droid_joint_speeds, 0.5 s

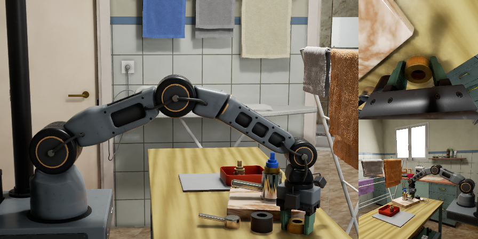R joints 3 60 61 0 59 -53, 655 -28 14, 0 0 -100, 77 -63 0, 49. Torso joints 505. Base. Camera 272 -1264 493, 7 98 -16, 100 -7 0

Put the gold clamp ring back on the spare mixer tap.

[-0.01, -0.20, 0.00, 0.00, 0.20, -0.24, 0.58, 0.000, 0.000, 0.000, 0.000]
